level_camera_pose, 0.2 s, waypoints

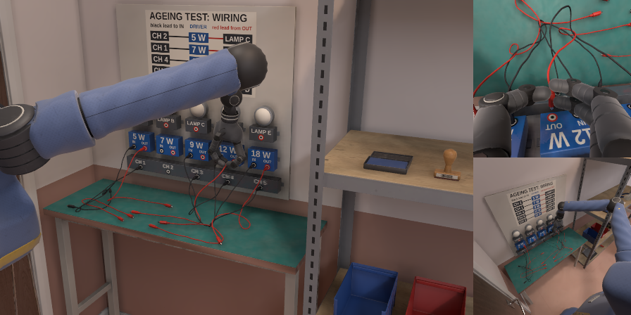R -39 614 1739, -8 99 11, -86 -13 50, 0, tips 0 -13 159, 15 4 159, -15 13 160. Base. Camera 817, 0 32 95, 100 0 0
R490654685492599511414487550000t500500500i500500500m500500500 B500500500

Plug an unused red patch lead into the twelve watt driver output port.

R491656687493599512414488550000t500512493i500492495m500489494
